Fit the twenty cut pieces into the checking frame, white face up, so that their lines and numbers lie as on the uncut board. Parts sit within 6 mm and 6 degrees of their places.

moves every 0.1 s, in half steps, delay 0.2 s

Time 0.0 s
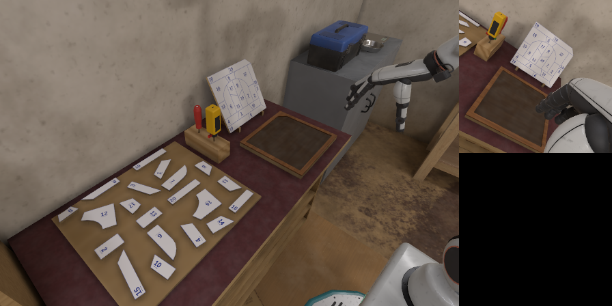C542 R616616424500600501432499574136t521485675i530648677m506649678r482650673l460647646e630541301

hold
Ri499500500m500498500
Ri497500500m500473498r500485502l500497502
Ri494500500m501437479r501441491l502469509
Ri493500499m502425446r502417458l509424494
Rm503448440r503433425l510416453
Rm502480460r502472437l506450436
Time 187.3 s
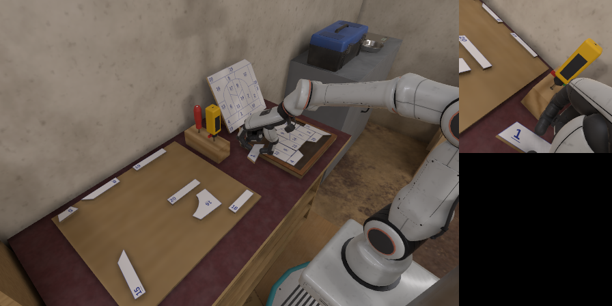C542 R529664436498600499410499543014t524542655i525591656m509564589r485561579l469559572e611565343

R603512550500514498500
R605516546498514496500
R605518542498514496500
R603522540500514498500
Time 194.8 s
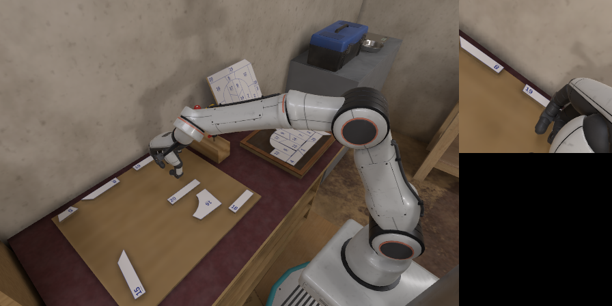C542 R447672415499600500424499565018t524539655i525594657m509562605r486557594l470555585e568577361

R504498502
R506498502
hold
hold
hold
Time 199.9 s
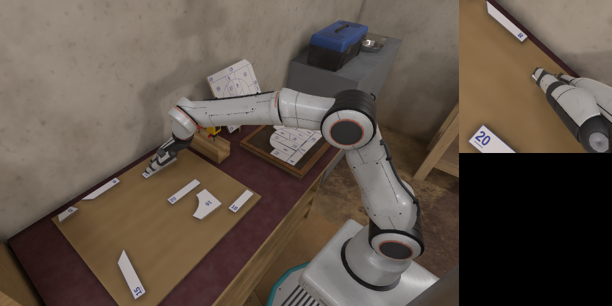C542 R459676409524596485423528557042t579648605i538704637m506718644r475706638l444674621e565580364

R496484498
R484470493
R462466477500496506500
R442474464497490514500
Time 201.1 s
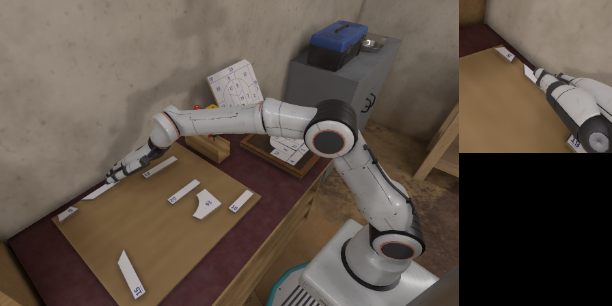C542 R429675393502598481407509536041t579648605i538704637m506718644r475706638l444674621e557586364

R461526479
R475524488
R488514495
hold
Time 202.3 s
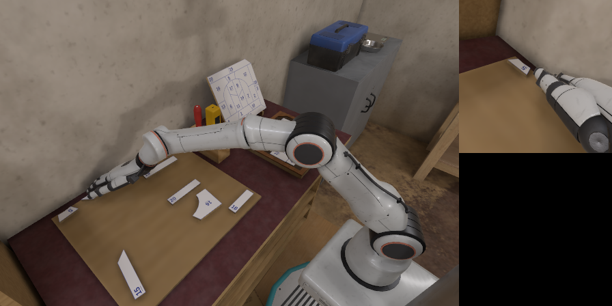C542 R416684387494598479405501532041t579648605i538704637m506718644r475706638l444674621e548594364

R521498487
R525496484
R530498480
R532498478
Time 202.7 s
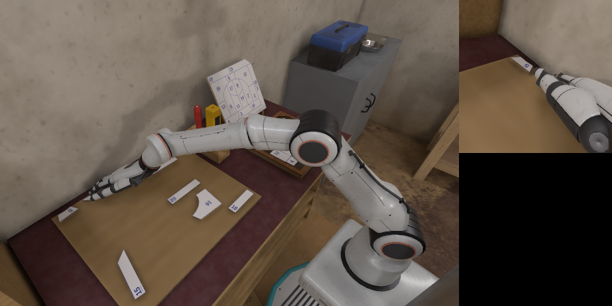C542 R419685385494598479405501532041t579648605i538704637m506718644r475706638l444674621e550592363

R532500478
R532500480
R529498482
R527498484
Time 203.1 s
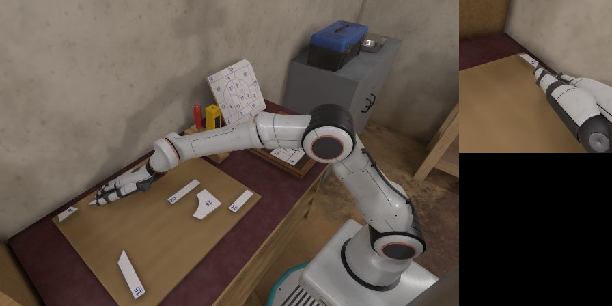C542 R425685380493598479405501532042t579648605i538704637m506718644r475706638l444674621e554587361

R523498486
R517498489
R510498495
hold
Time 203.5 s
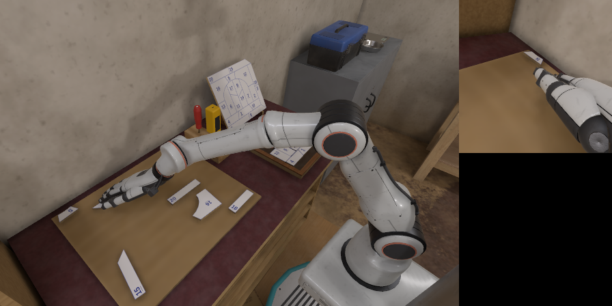C542 R430685377494598479405501532041t579648605i538704637m506718644r475706638l444674621e559583359

hold
hold
R494484498
R480468495
R453462483500498500500
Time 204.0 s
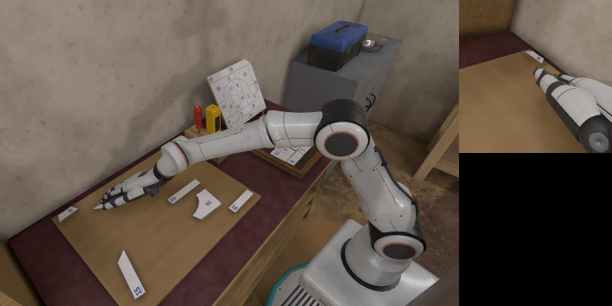C542 R431685376494598479405501532041t579648605i538704637m506718644r475706638l444674621e559583359

R430468469500496500500
R415480462502494500500
R411490461502492502500
R410504463
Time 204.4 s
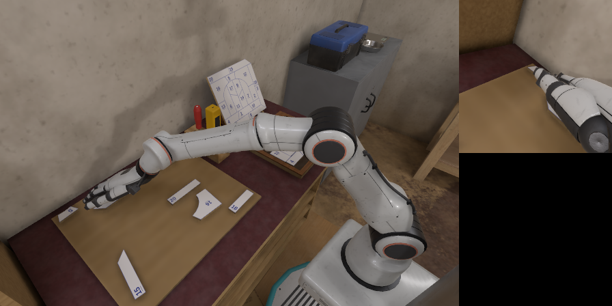C542 R419678372495598479405502530041t579648605i538704637m506718644r475706638l444674621e554587358

R416512466500496504500
R438520475
R465524487
R486514497
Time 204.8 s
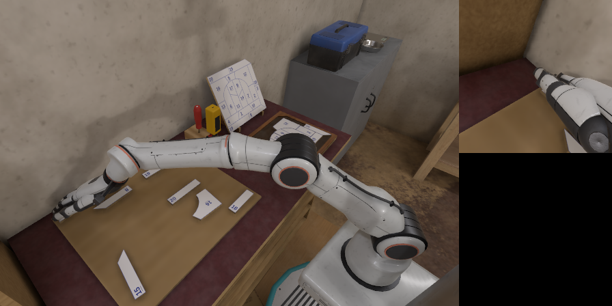C542 R400680364497598479403502526041t579648605i538704637m506718644r475706638l444674621e539603357

hold
R502496502
hold
R502500500
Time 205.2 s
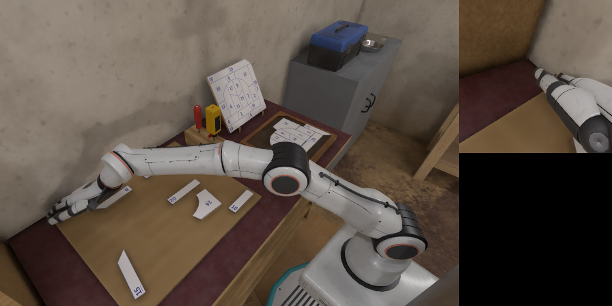C542 R397683363495598479403501526041t579648605i538704637m506718644r475706638l444674621e535609356

R504504500
R504510500
R504510500
R504508498
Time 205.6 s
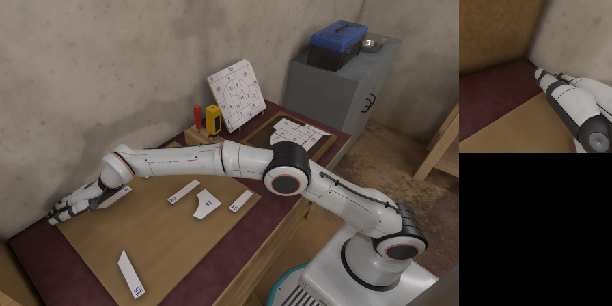C542 R397684363495598479404501526041t579648605i538704637m506718644r475706638l444674621e535609356

R508504495
R515500491502498500500
R521498485
R525498482500500500500
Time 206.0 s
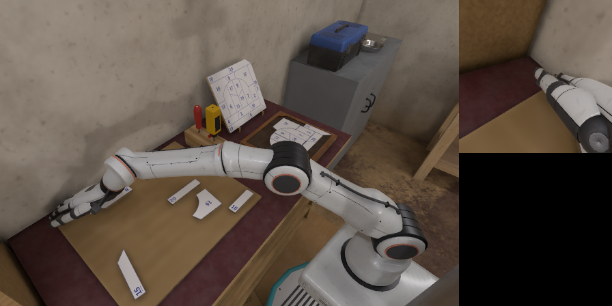C542 R398686362495598479403501526042t579648605i538704637m506718644r475706638l444674621e535608356

R530498480
R532496480
R532498476
R534498476
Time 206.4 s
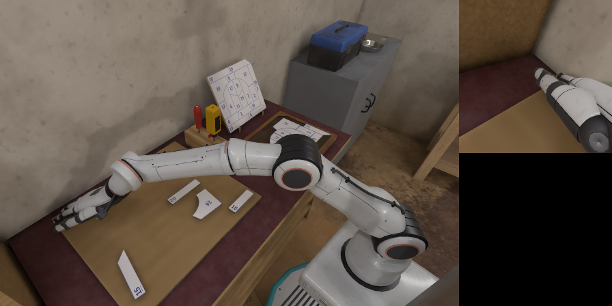C542 R403686359495598479403500526042t579648605i538704637m506718644r475706638l444674621e539602354

R534498476
R532496480
R530498480
R527498482
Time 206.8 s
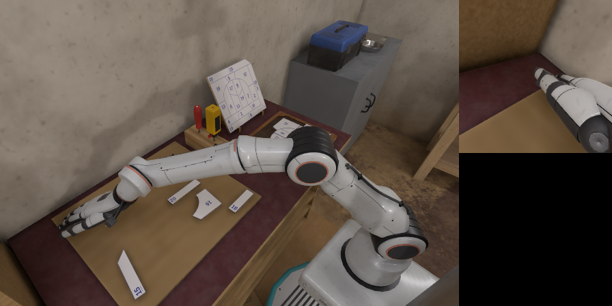C542 R409686354494598479403500526042t579648605i538704637m506718644r475706638l444674621e544595352

R521498485
R517498489
hold
R506498498
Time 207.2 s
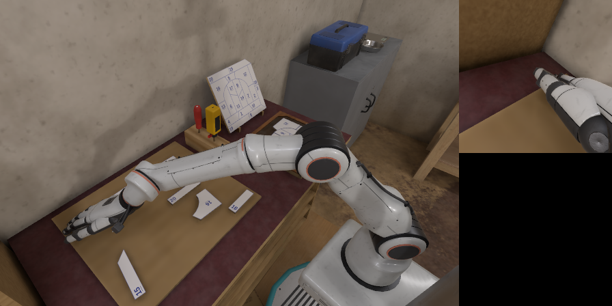C542 R414685350494598479403500526042t579648605i538704637m506718644r475706638l444674621e548591350

hold
hold
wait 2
R498484502
R492468505502502500500
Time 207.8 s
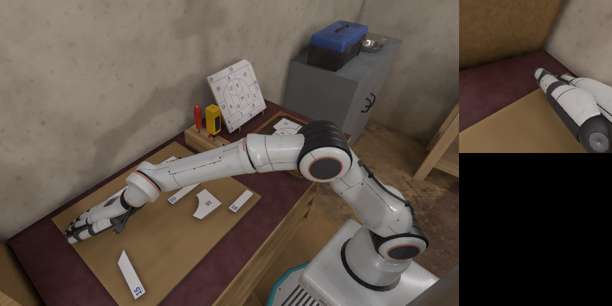C542 R415686350495598479403501526042t579648605i538704637m506718644r475706638l444674621e549590350

R481456509506510498500
R469454510510520495500
R461460509514524495500
R459468511516524495500
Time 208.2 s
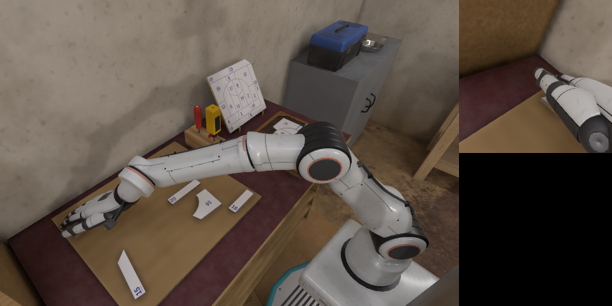C542 R412679351495598482405501531041t579648605i538704637m506718644r475706638l444674621e549590350

R457474515516524495500
R455478517516524495500
R459482519514520497500
R465486519510514499500
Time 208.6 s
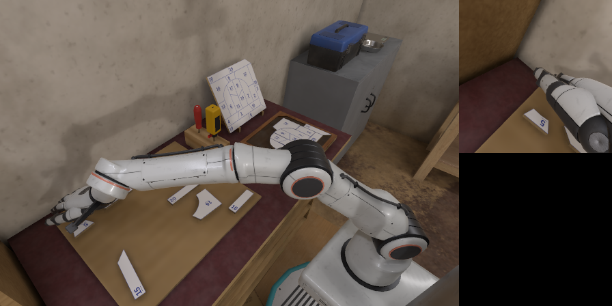C542 R402673355497600493412501548041t579648605i538704637m506718644r475706638l444674621e541599346

R481492515506508498500
hold
R502498498
hold
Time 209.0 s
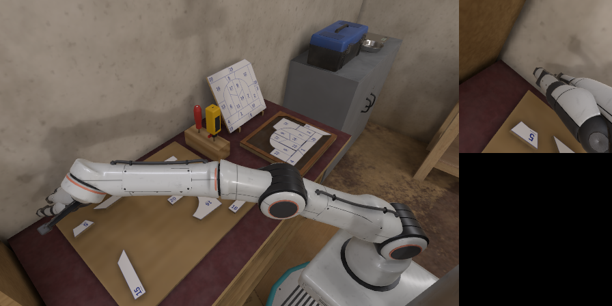C542 R396671359499600499418500557041t579648605i538704637m506718644r475706638l444674621e531614345

hold
Rt510493504i498495506m500494507r500499501
Rt530463523i492481519m499456529r501475520l500494507
Rt525422549i488464530m499383522r504411531l505454526
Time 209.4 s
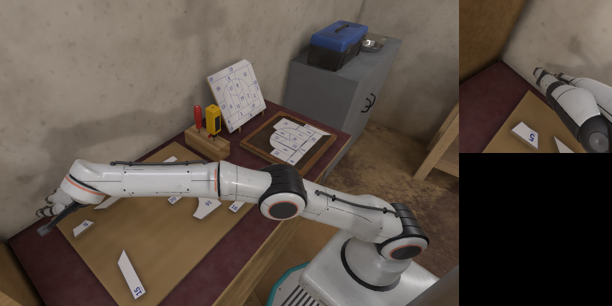C542 R396671358499600499418499557041t579648606i538704638m506718645r475706638l444674621e531615344

Rt483388562i488454529m502360463r509366489l519400510
Rt419378546i492468518m504405434r509390439l524396463
Rt427420520i497482508m503469449r507451429l513438442
Rt452463500m501496483l510486458
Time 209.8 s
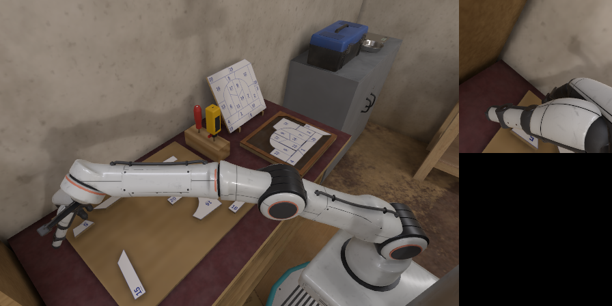C542 R396671358499600499417500556047t591547668i524659672m507573642r482580650l460591642e531615344

Rt482486496i500497501m500500492l504500485
Rt491499499i499497501l501501494
R502498502498500502500t496507500i499494502
R500498504t499514501i500491501l501500499
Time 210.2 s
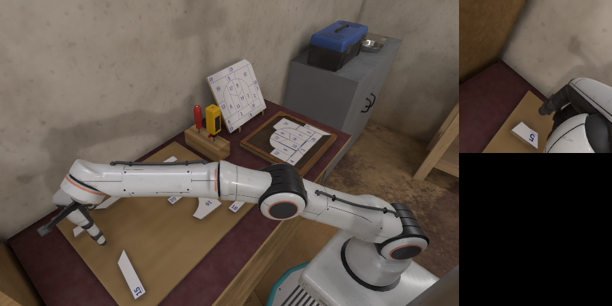C542 R396671358499600499417499556096t523487676i522646677m509562607r486557594l469555587e531615344

R500498504496500504500t500512500i500488501
R500498502496500504500t500511500i500489500
R500498504496500504500t500511500i500490500
R500500504494500504500t500513500i500490500
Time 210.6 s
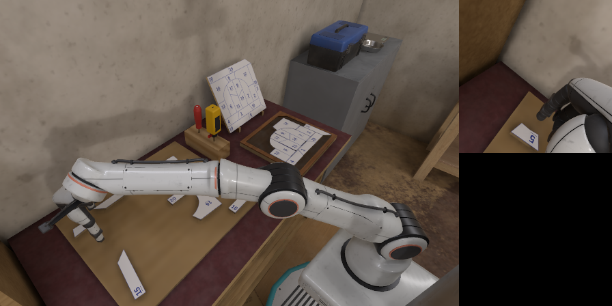C542 R395671359497600497417499556074t521502677i521634679m509562606r486557594l470555585e531614345

R500500506494502506500t500511500i500491500
R498498506494502506500t500509499i500491499
R498500506494500504500t500508494i500490498
R497502508494500506500t500509487i500489491
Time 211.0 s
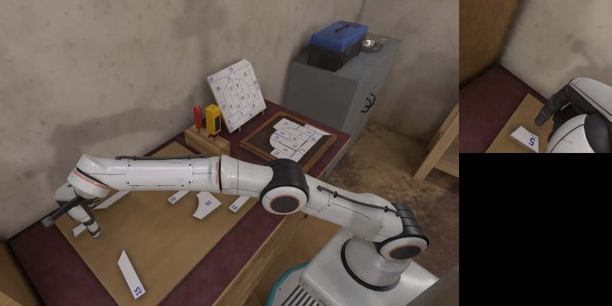C542 R394671360494600493418499557053t521517677i521621678m509562606r486557594l470555585e532613346

R497502508494502506500t500508485i501487482
R498500504494502506500t500503492i502489482
R498500504494500506500t502505491i502490489
R498500506494500506500t502510493i501492496
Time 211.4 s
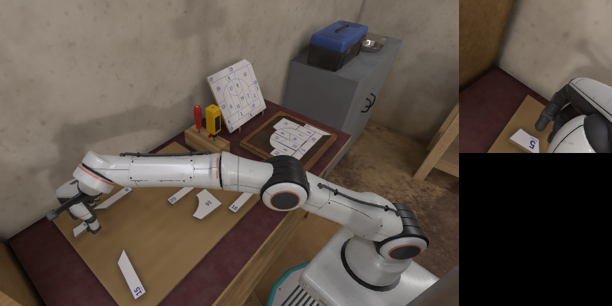C542 R393672361491599488418499558032t522529662i522603663m509562606r486557594l470555585e532612348

R497502508494500506500t502510494i501497499
R498504506494502504500t499497502i500499500
R498502506494502504500t499498501i500496498m500500498r500500498l500500498
R498502504494500506500t500497499i500498500m500500499r500500499l500500499
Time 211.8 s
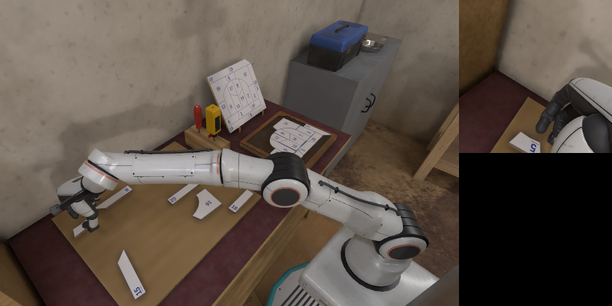C542 R392673362488598484418499558019t524538655i524595656m509562606r486557594l470555585e533611350

R500502504494500506500t501502498m500500501
R500502506496500504500t501505499m500500501r500500501l500500501
R498502506496500504500t501506499i501497499m500500499r500501500l501500500
R498504506494502504500t500502500i500499500m500501500r500500501l501500501
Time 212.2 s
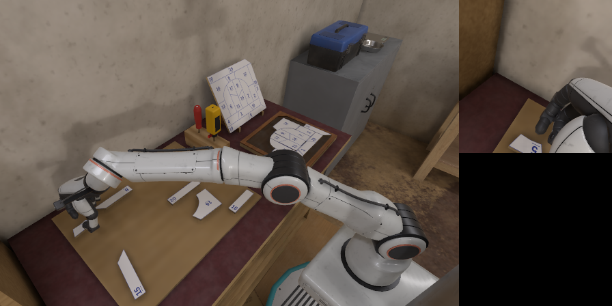C542 R390673363485597479419500558021t524535655i524594656m509562605r486557593l470555584e533610351

R500504504496502504500t500501499i500498499m500500501r499500500
R500504504496500504500t500504499i500496499m500500498r500500497l500500498
R500502502496500504500t500501500i500501500m500500501r500501500l500500499
R500504504496500504500m500500501r500500501l500500501
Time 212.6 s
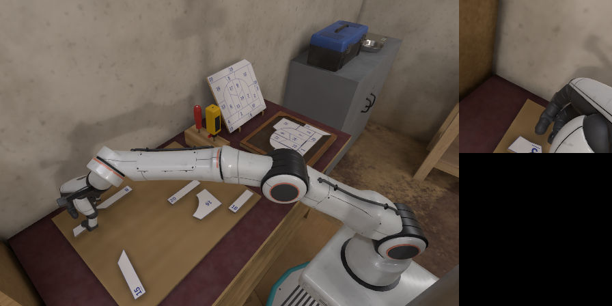C542 R389675364483596476419500558016t524540654i525592656m509562605r486557594l470555585e533611353

R500504502496500504500
R500504504
R502504502498502502500
R502504502498502502500
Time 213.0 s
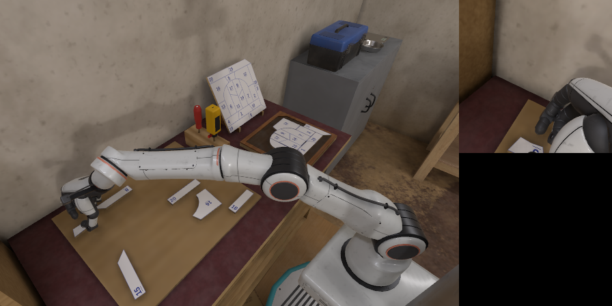C542 R388676364481594473419500558016t524540654i525593656m509562605r486557594l470555585e534610354

R502504502498500502500
R502504502
R502506500498500502500
R502506500
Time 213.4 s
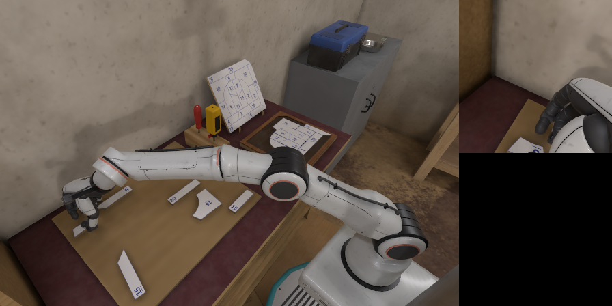C542 R388677365480594472419500559016t524540654i525593656m509562605r486557594l470555585e534611354

R502506500
R502504500
R504504500
R504504500
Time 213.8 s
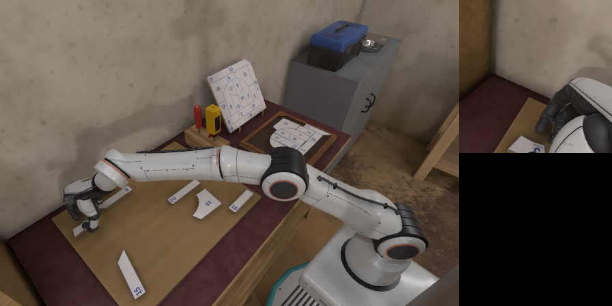C542 R388679365479593471419500559016t524540654i525593656m509562605r486557594l470555585e534611354

R502502500
hold
hold
R504498498
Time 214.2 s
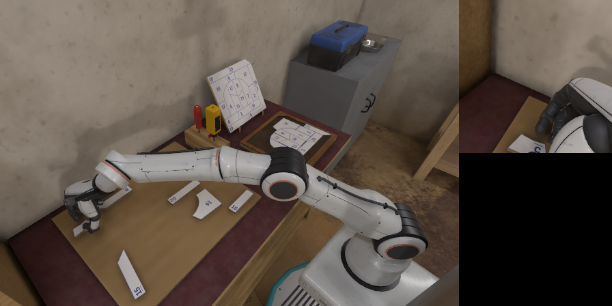C542 R388680365479593471419500559016t524540654i525593656m509562605r486557594l470555585e533611354

hold
hold
R502502500
R502506500
R502510498
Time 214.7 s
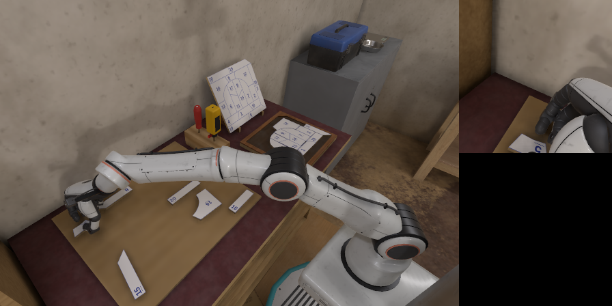C542 R388680364479593471419500559016t524540654i525593656m509562605r486557594l470555585e533611354

R502508498
R502504500
R504500500
hold
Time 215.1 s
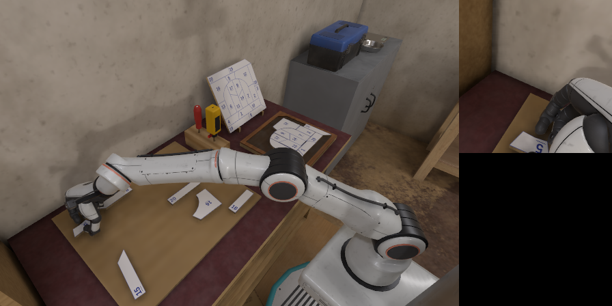C542 R388683364479593471419500559016t524540654i525593656m509562605r486557594l470555585e533612354

Rt501502500i500499500
Rt500508500i500493500
R502498500t500511500i501489501
Rt500502499i500498499m500500499r500500499l500500499
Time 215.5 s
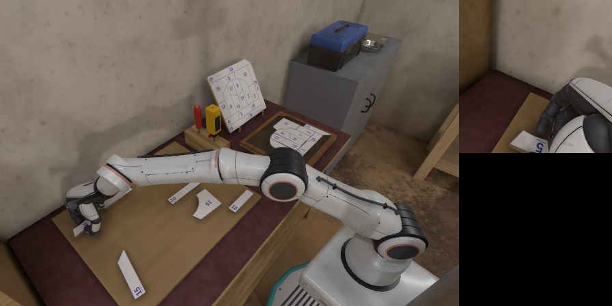C542 R388683364479593471419500559015t524541654i525593656m509562605r486557594l470555585e533611354

Rt501505496i501495496m500500496r500500496l501500496
Rt502511494i502491494m500500495
Rt501512495i502489495m500500495r500500496l501501496
Rt501514495i502488495m500500495r500500496l501501496
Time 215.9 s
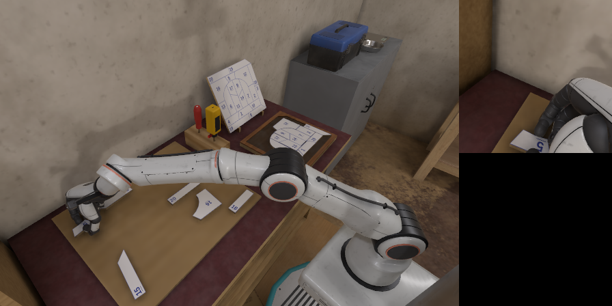C542 R388683364479593471419500559008t524545654i525589656m509562604r486557592l470555583e533611354

Ri502487495m500500496r500500496
Rm500500496r500501496l501501497
Rm500500496r500501496l500501497
Rm500500496r500501496l500501497
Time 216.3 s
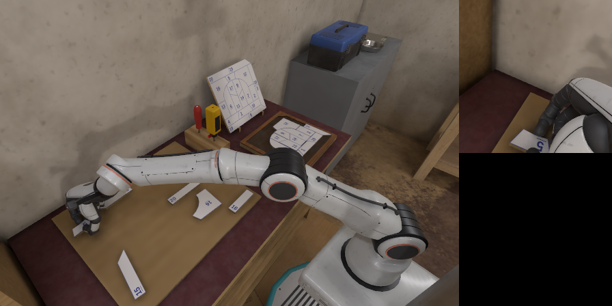C542 R388683364479593471419500559008t525546655i525589656m509562597r486557587l470557578e533611354

R504482502t501514494m500501496r500501496l500501497
R508462503502502500500
R523442512502514502500m500502498r499502498l500501498
R541434519500528500500
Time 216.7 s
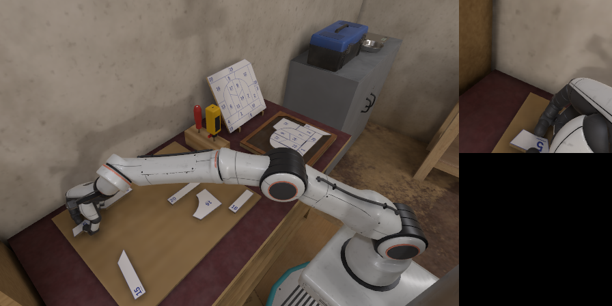C542 R388682364479593471419500559008t525546655i525589657m509562592r486558582l470558574e533611354

R556438530500536500500
R566452535500538498500m500500499r500502499
R573466539500538498500
R577474542502538498500
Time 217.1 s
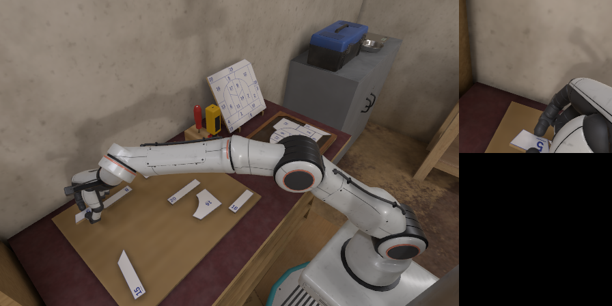C542 R395669369473593475431499572009t525546655i525589657m509564590r486559580l469559572e541599352

R579482542502538496500
R579486542502538496500
R581490542502540498500
R581494542500538498500
